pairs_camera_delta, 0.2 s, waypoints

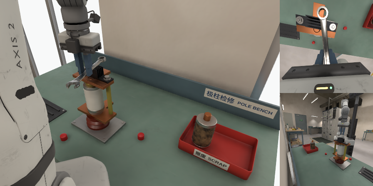R -174 -70 609, 0 83 55, 95 17 -26, 18. Base. Camera 594, 0 -83 -56

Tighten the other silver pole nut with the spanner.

position x=-18 y=-1 z=+1 rotation rx=+0.1 ry=-18.5 rz=-11.9 grip=-18
